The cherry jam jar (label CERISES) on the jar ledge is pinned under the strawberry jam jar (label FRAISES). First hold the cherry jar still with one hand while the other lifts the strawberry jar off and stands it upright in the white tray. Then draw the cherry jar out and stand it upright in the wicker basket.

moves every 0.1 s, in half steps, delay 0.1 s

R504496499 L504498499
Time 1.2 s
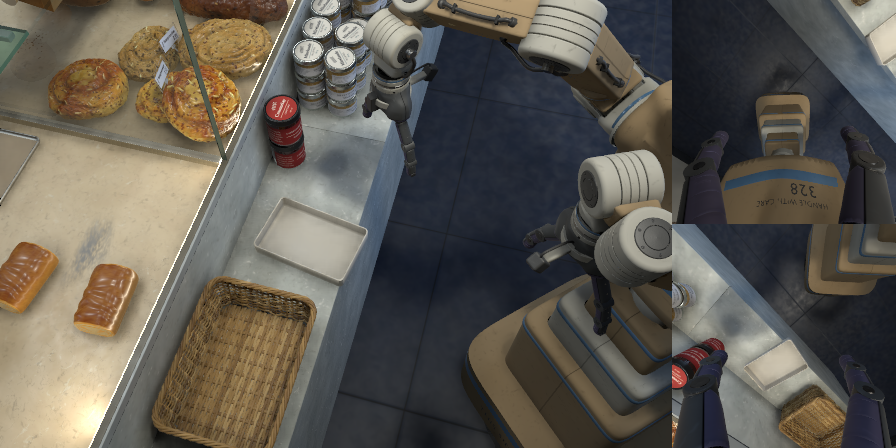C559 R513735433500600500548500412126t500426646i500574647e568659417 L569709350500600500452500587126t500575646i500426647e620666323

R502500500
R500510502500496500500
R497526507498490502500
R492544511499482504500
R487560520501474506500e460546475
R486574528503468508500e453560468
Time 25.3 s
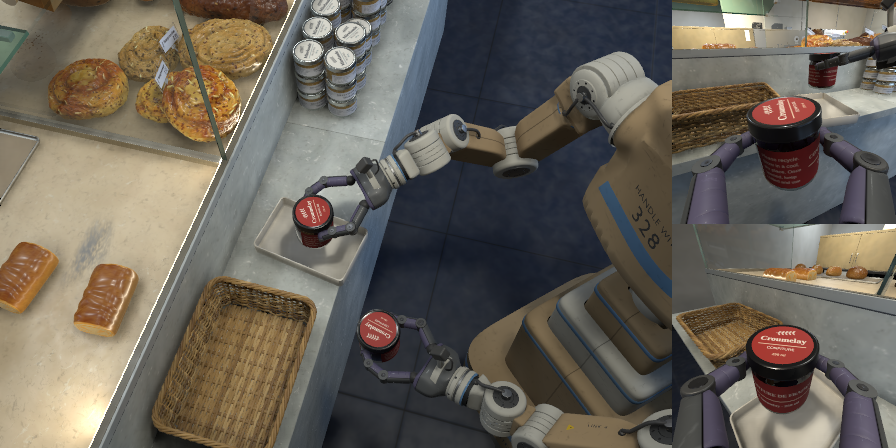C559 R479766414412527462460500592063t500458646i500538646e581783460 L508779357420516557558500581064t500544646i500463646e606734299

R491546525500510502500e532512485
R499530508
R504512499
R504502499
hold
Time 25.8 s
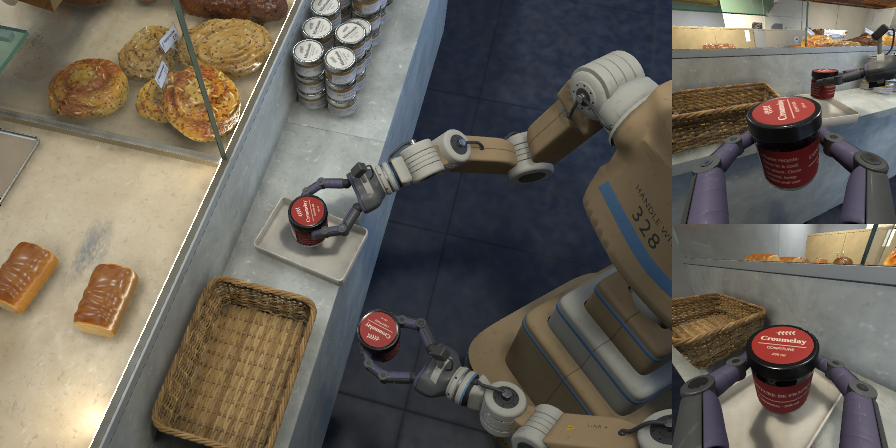C559 R477776419409527467466500594063t500458646i500538646e589786458 L508779357420516557558500581064t500544646i500463646e606734299

hold
R504494497
hold
R504500497
R502510500498500500500
R502526500496500499500
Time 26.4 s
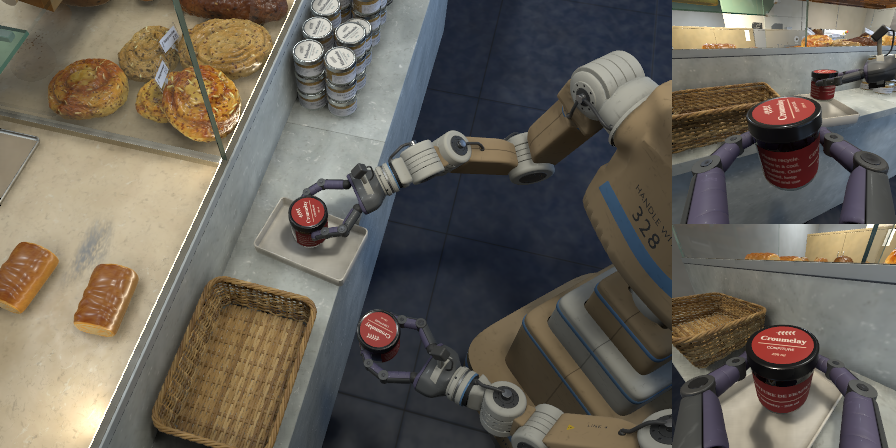C559 R477777419410527467466500594063t500458646i500538646e589786458 L508779357420516557558500581064t500544646i500463646e606734299

R500538500496500499500
R502540498496500499500
R502528498
R504512499
hold
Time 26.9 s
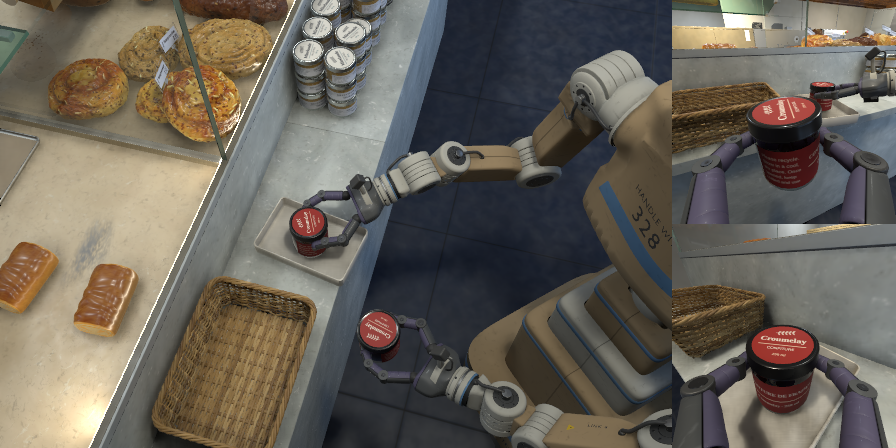C559 R476786418410527466466504594063t500458646i500538646e592787456 L508779357420516557558500581064t500544646i500463646e606734299

hold
hold
R502498500t500529493i500458486
Rt500510499i500484498
R504498499t500499500i500501500
Rt500497500i500503500
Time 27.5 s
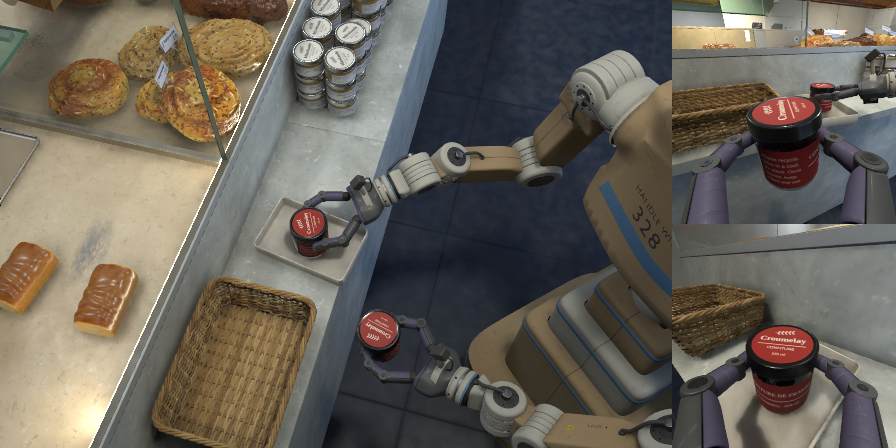C559 R476786419410527466466503594065t500457646i500539647e593787456 L508779357420516557558500581064t500544646i500463646e606734299

Rt500496500i500504500
R504496499t500484500i500518500
R504486501i500518500
R508470501t500491500i500512500
R514446502t500499500
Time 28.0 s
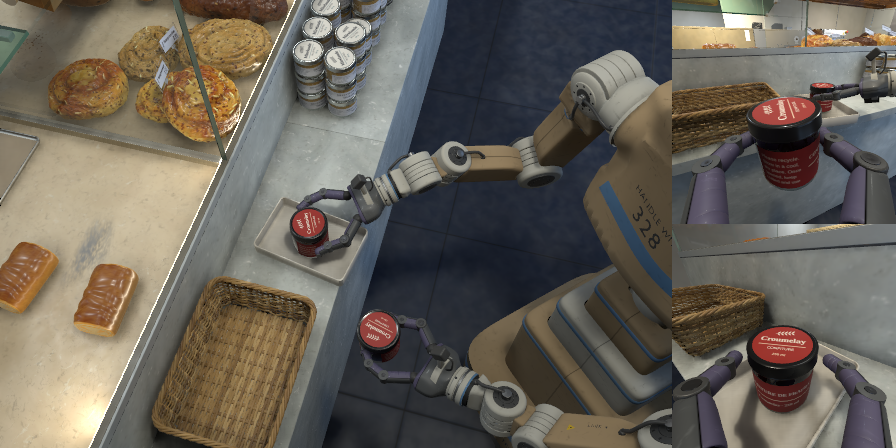C559 R477785419410527466466504594098t500442646i500556647e593787456 L508779357420516557558500581064t500544646i500463646e606734299

R522430497
R531422475502494500500
R535426451504488497500
R536446426504484497500
R535462408504482497500
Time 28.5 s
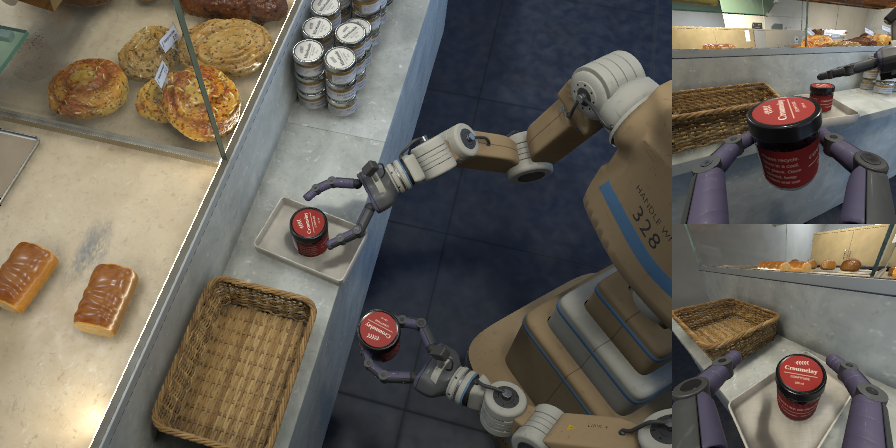C559 R483768412412528462461502592098t500442646i500557647e588786458 L508779357420516557558500581064t500544646i500463646e606734299

R536470400504480497500
R536472400504480497500
R536474400504480497500
R537476402504478497500e458488458
R543478401504476497500e458486458
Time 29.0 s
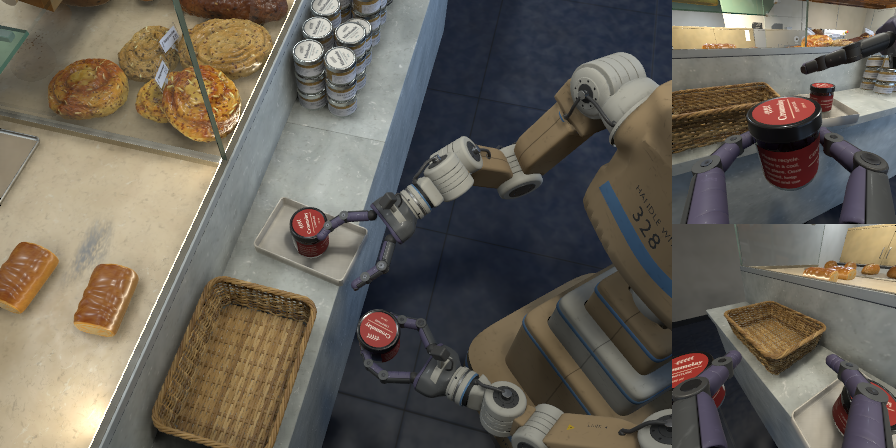C559 R493762386420532449446500584098t500442646i500557647e580785449 L508779357420516557558500581064t500544646i500463646e606734299

R549484406504476497500e467486454
R560496413503474495500e480488458
R566508422505472493500
R552528440510476488500
R531546459516484484500
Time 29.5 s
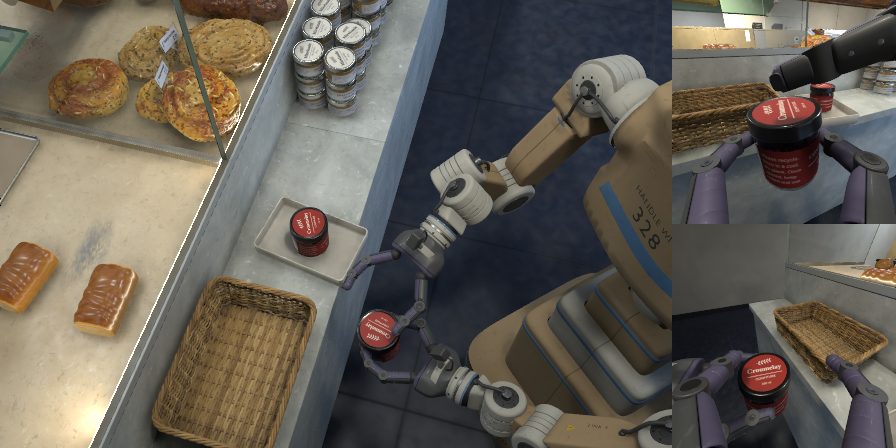C559 R507761364434537435429499571098t500442646i500557647e573782438 L508779357420516557558500581064t500544646i500463646e606734299

R511552476520492481500
R500546486520496481500
R497532494516498486500
R498520498511500490500e476482489
R500508500e486490498
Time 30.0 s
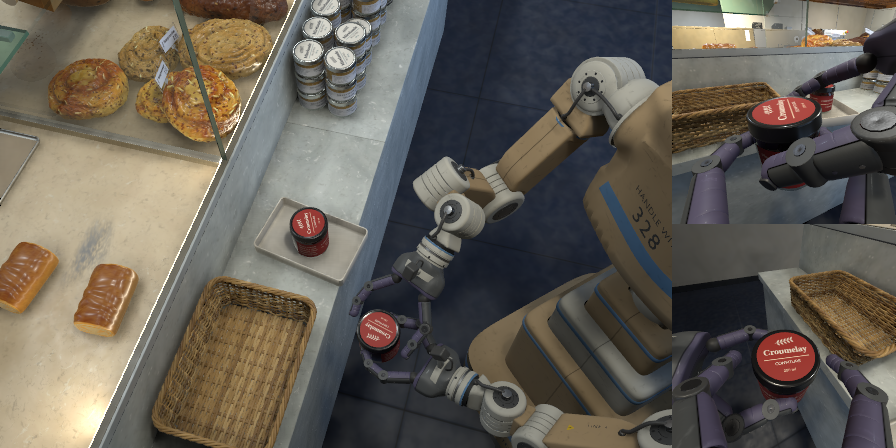C559 R508773360444555438426500567098t500442646i500557647e566777431 L508779357420516557558500581064t500544646i500463646e606734299

R502500500e492494501
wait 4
Li500553475
R506494499
Re495496505
hold
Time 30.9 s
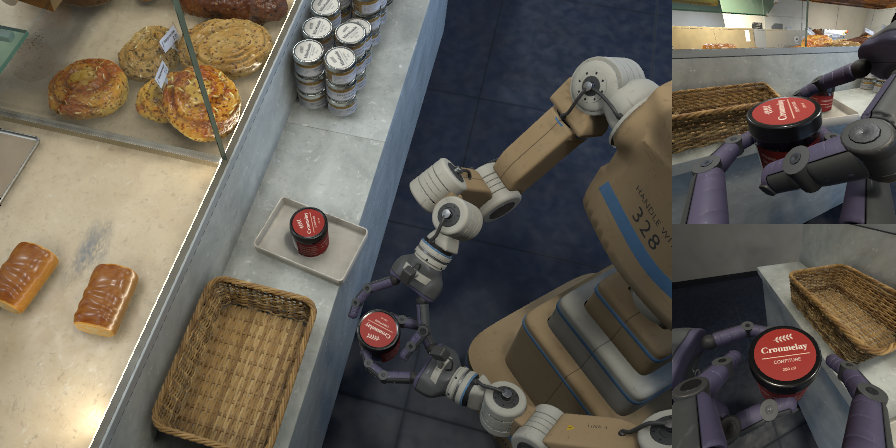C559 R508775359444556439426500567098t500442646i500557647e565776431 L508779357420516557558500581064t500544646i500463646e606734299

hold
R504496501
Rt500507500i500496500
R503496504500500498500e486492514
Ri500496500e482490517
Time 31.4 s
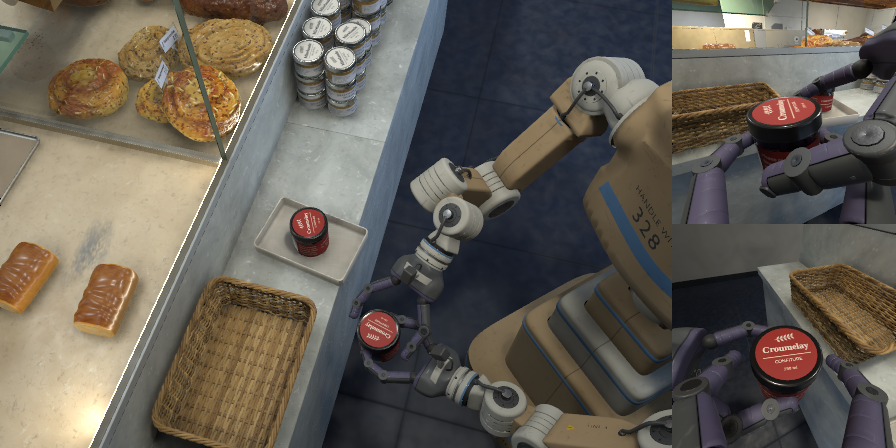C559 R508775359444556439426500567097t500444646i500557647e564775432 L508779357420516557558500581064t500544646i500463646e606734299

R503496504t500501500i500495500
R504494501
Rt500496500i500495500
Rt500496500i500495500
Ri500495500
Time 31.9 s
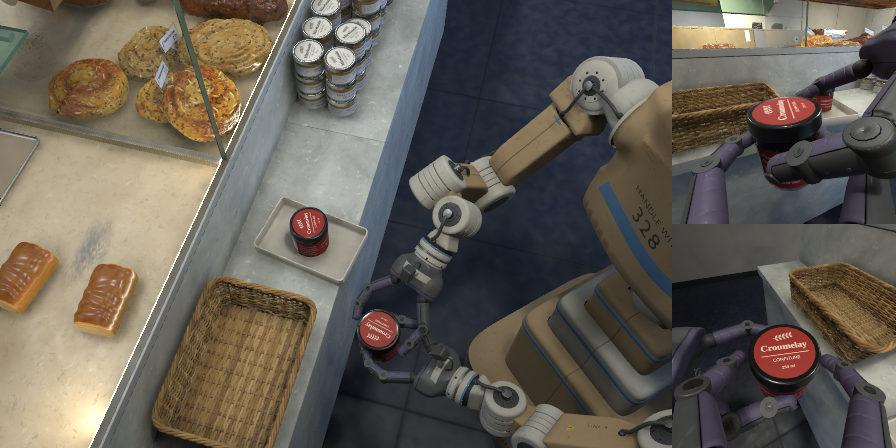C559 R508775360445557439426500567086t500448646i500550647e562774434 L508779357420516557558500581064t500544646i500463646e606734299

Ri500495500
Ri500495500
Ri500495500
Ri500495500
Ri500495500
Rt500505500i500499500
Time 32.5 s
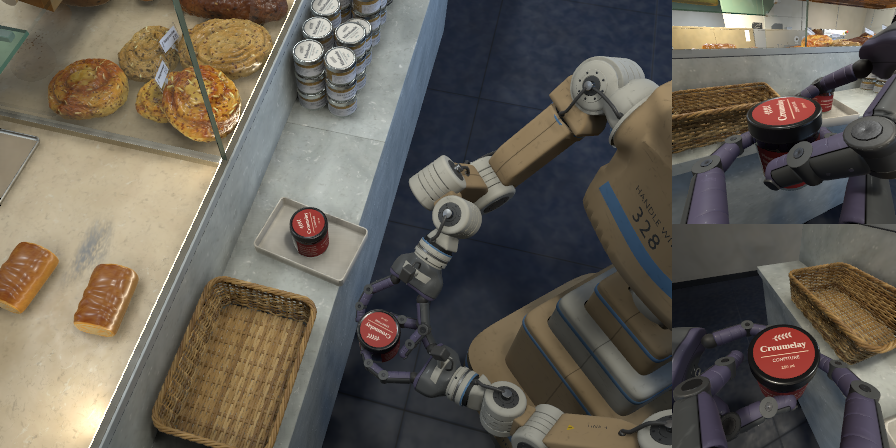C559 R508775360445557439426500567081t500445646i500542647e562774434 L508779357420516557558500581064t500544646i500463646e606734299

Rt500514500i500486498
Rt500527498i500468492
Rt500536494i500451482
Rt500533492i500450479
Rt500538490i500446476
hold
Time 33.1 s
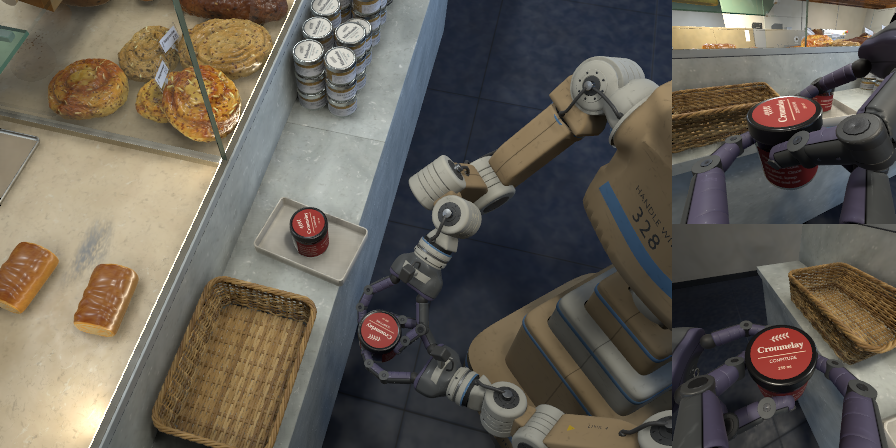C559 R508775360445557439426500567064t500457646i500537646e562774434 L508779357420516557558500581064t500544646i500464646e606734299

Rt500537490
Lt500481498i500530492
Lt500499500i500500501
Lt500502500i500498500
Lt500504500i500496500
Lt500509500i500487500
Lt500512500i500485500
Lt500506500i500489500
Lt500499500
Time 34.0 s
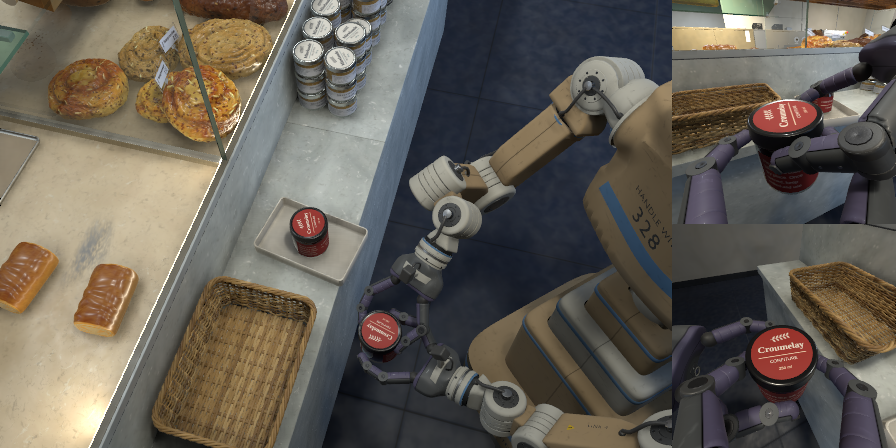C559 R508775360445557439426500567063t500458646i500538646e562774434 L508778357420516557558500581086t500554646i500452647e606734299

Lt500496500i500499500
hold
R500490500 L510496497
R496482501e482488503 L517494490
R484468498496500503500e473478506 L531490477
R471454498494500503500e468472503 L550486465500502500500
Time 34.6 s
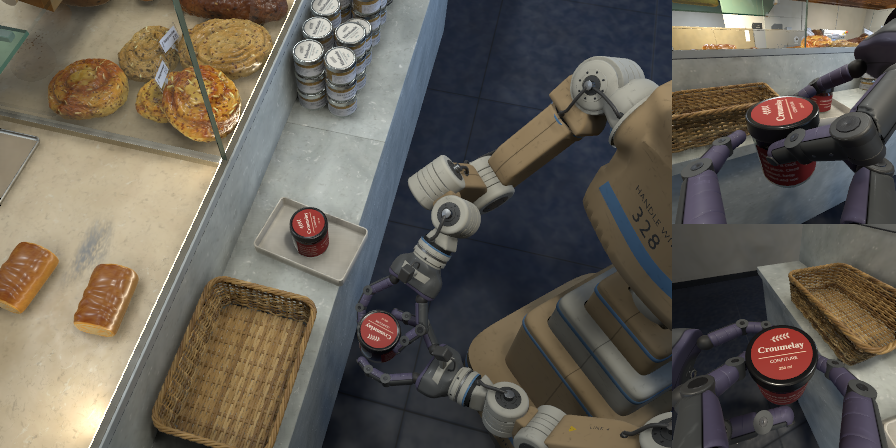C559 R508774360445557439426500567063t500458646i500537646e561773434 L509778357420516557558500581089t500553646i500448647e606733297

R457436498492500503500e459462496 L564484455500508500500
R447422499492500503500e452450493 L568484450500514500500
R435430499492504503500e456452492 L557486460500514500500
R419446497494510503500e467462495 L542488470500512502500
R411472496496516501500e484480488 L524494484500508502500
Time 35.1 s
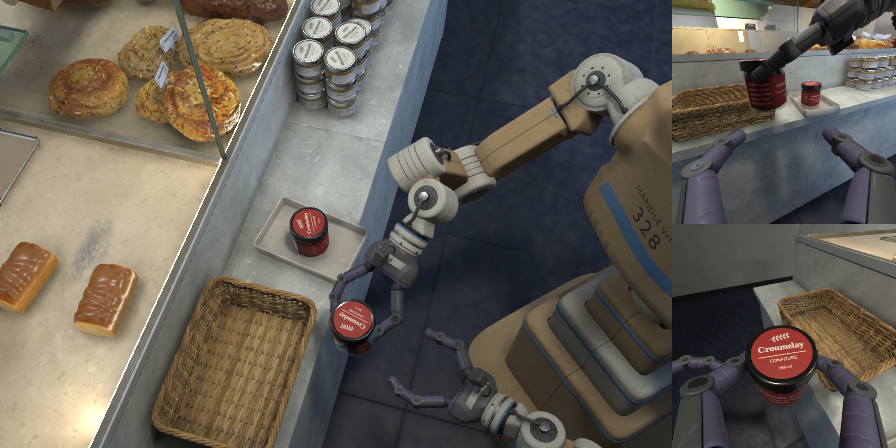C559 R495759359443552436426503568063t500458646i500537646e551763433 L523775346424516562563500578089t500553646i500447647e611725283

R404486495498520500500e490484487 L511494494
R406496495500520502500 L506496499500502500500
R404498495500520502500 L504496499
R404500495500520502500
R402500496500520502500
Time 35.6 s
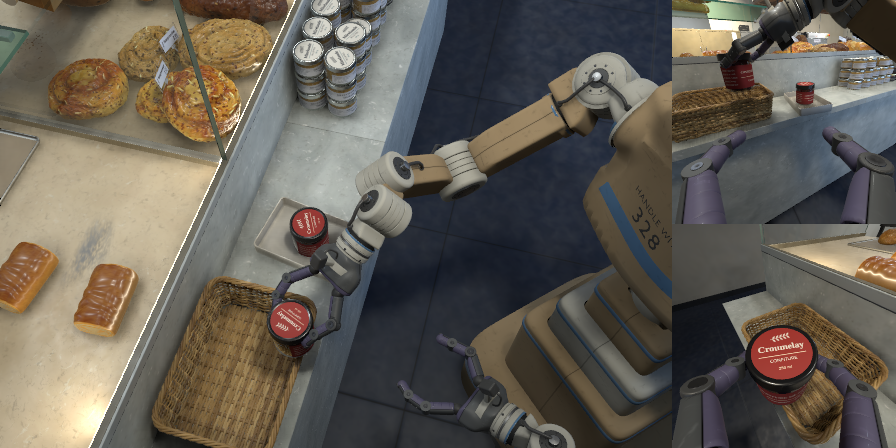C559 R469757357435552445437504578063t500457646i500537646e545756431 L526775344426516565566500575089t500553646i500447647e613724280

R409498497500520502500
R421498497498518502500
R441498498499514504500
R465500499501510504500
R486500500
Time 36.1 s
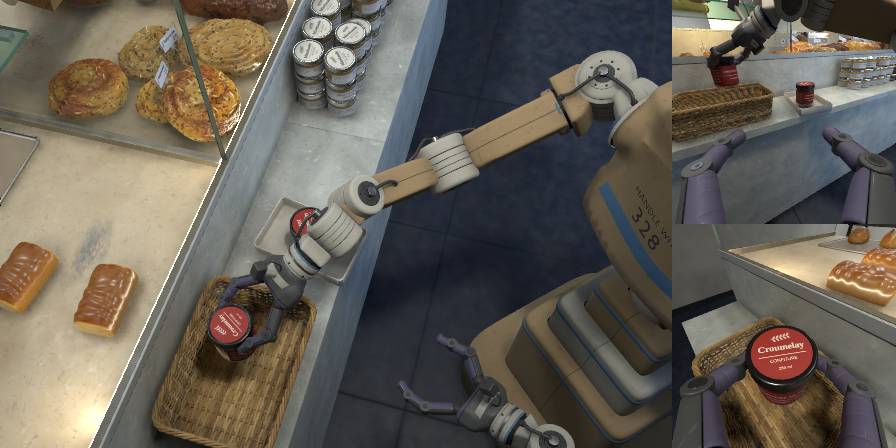C559 R446758356427551455450504586063t500458646i500537646e540742425 L526775344426516565566500575089t500553646i500447647e613724280

R498498500
hold
hold
hold
hold
hold
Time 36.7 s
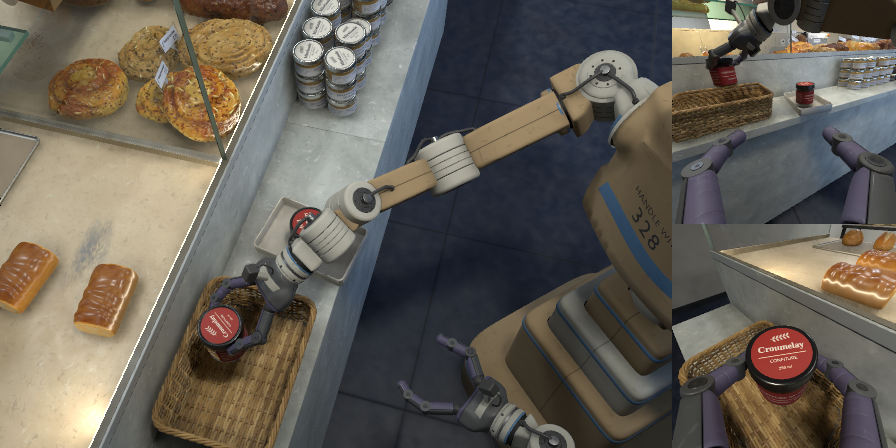C559 R443759356425551457452503588063t500458646i500537646e540740423 L526775344426516565566500575089t500553646i500447647e613724280

R506496501
hold
R506494501
hold
hold
R506504501
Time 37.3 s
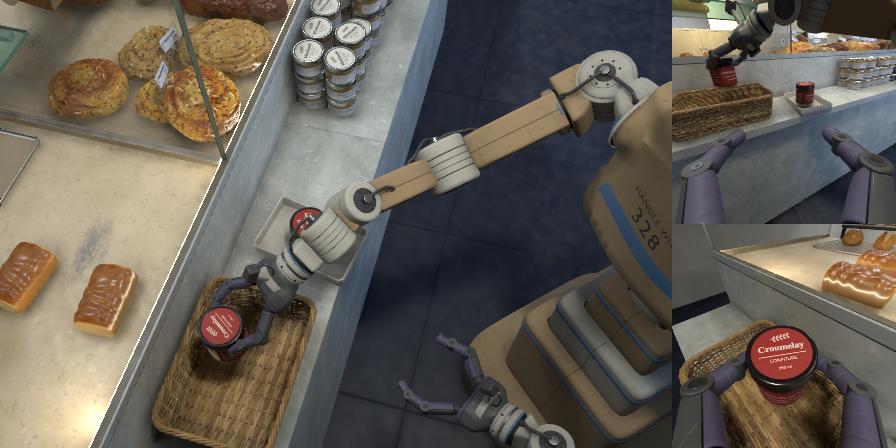C559 R444759356425551457452503588063t500458646i500537646e540741423 L526775344426516565566500575089t500553646i500447647e613724280

R506518501
R504536501
R504552499
R506564499498500500500
R506562499e507508491
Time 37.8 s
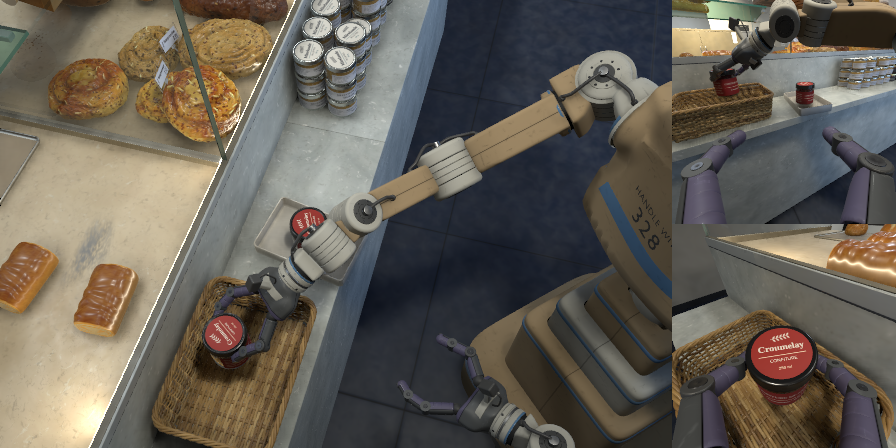C559 R444769356425551457452503588063t500457646i500537646e541744423 L526775344426516565566500575089t500553646i500447647e613724280

R506560501
R505548503
R508534501
R506518501
hold
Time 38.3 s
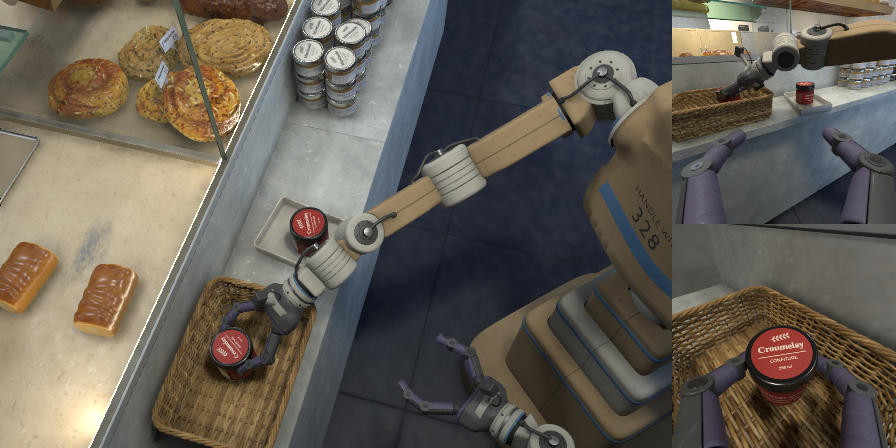C559 R444783356425550456452504587063t500457646i500537646e543747421 L526775344426516565566500575089t500553646i500447647e613724280

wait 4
R507494503
hold
hold
hold
R507498503t500519497i500470492
Rt500501500i500499500
Rt500498500i500502500
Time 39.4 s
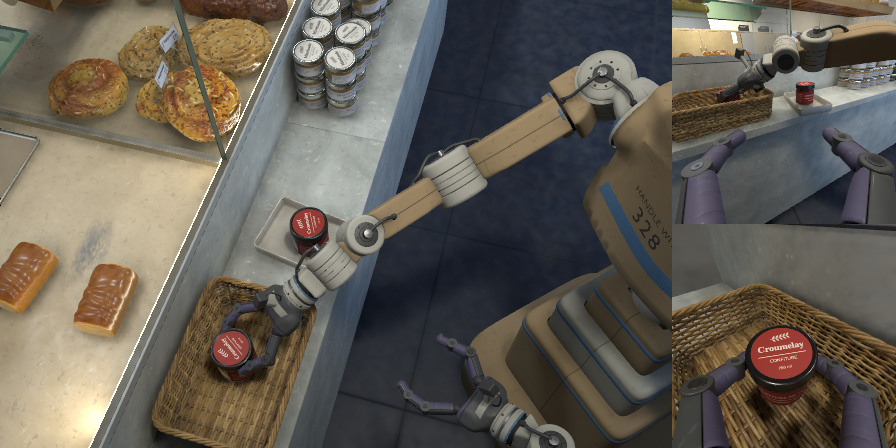C559 R444783356425550456452504587064t500457646i500538646e543747421 L526775344426516565566500575089t500553646i500447647e613724280

Rt500497500i500504500
Rt500492500i500512500
R507496503t500488500i500516500
R507484503t500491500i500512500
R508466501t500498500
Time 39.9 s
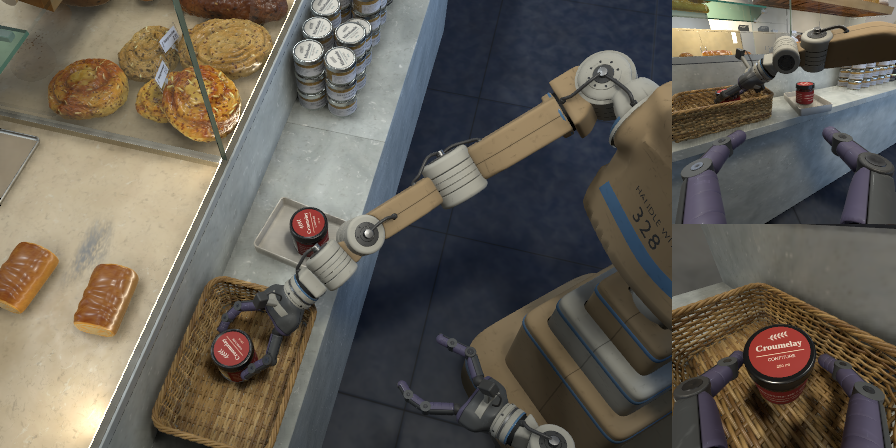C559 R444784356425550457452504588089t500445646i500551647e543747421 L526775344426516565566500575089t500553646i500447647e613724281

R514442502t500502500i500501500
R523424507
R541416518498500502500e498520543
R559418532497500505500
R575426544495500507500
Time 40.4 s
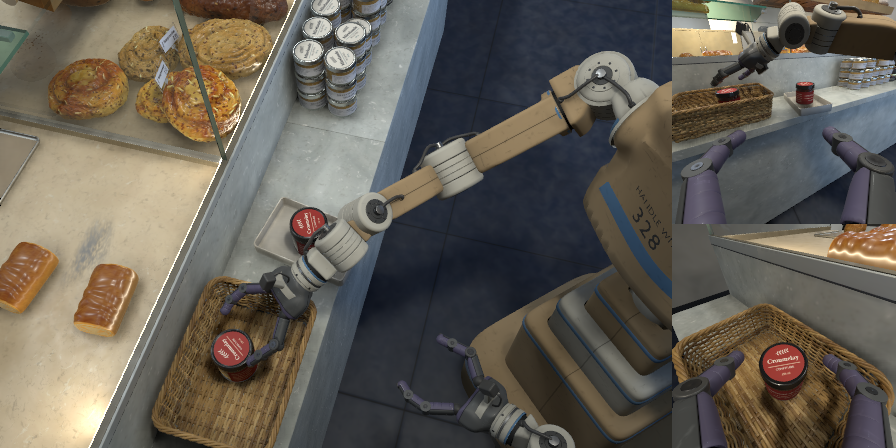C559 R450768358425549456452504588092t500445646i500554646e543750428 L526775344426516565566500575089t500553646i500447647e613724280

R582432549495500509500
R575444544495500509500
R566450539497500507500e520528525
R548464527497500505500
R531476518
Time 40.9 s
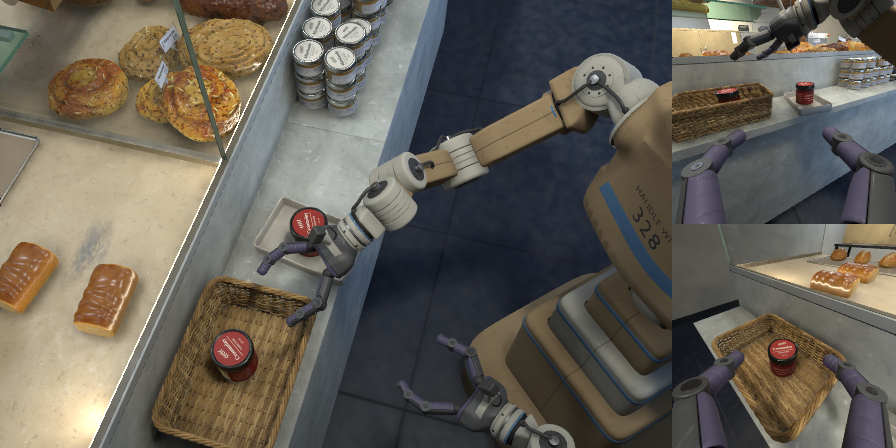C559 R468752370421542455452504588091t500445646i500554646e548762439 L526775344426516565566500575089t500553646i500447647e613724280

R515490508 L502498500
hold
R504496499
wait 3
R502496500
R500496498
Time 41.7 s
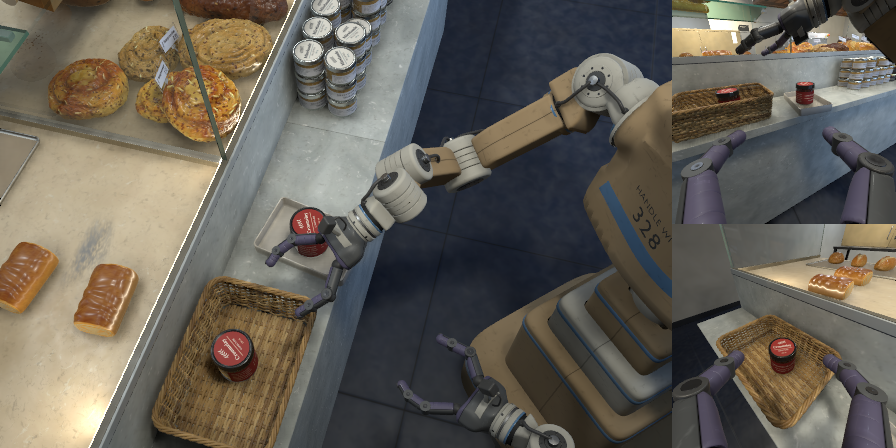C559 R470751371421541454452505587091t500445646i500554646e550763440 L526775344426516565566500575089t500553646i500447647e613724281

hold
hold
hold
hold
hold
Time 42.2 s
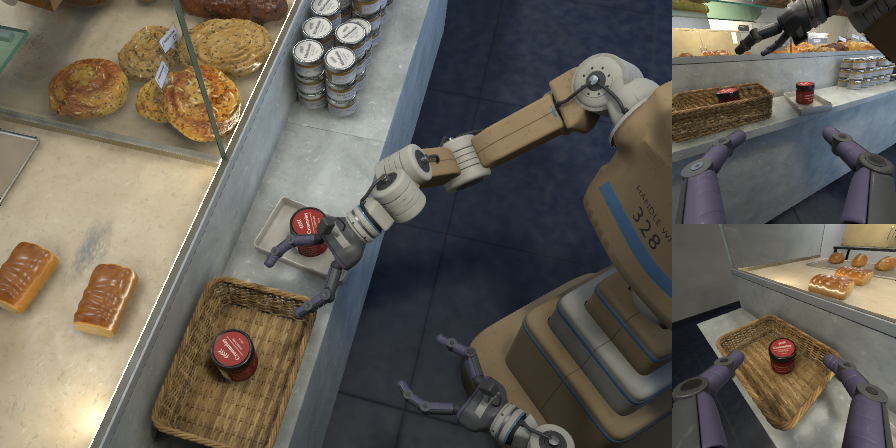C559 R470751371421541454452505587091t500445646i500554646e550763440 L526775344426516565566500575089t500553646i500447647e613724281

hold
hold
hold
hold
hold
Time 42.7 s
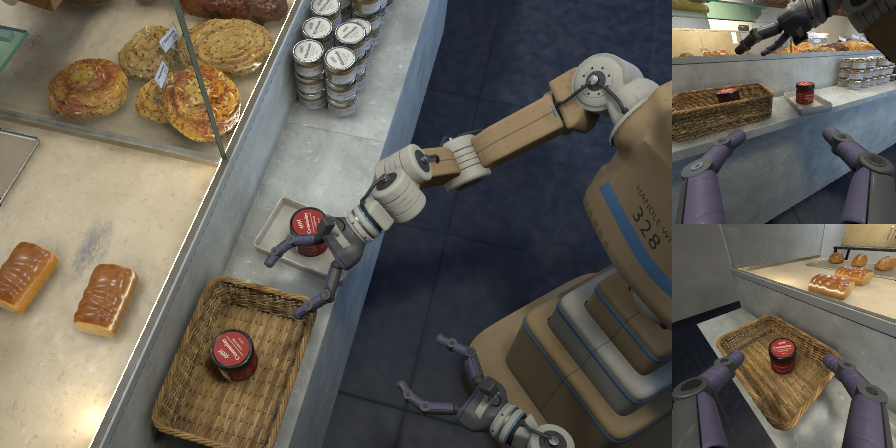C559 R470751371421541454452505587091t500445646i500554646e550763440 L526775344426516565566500575089t500553646i500447647e613724281

done
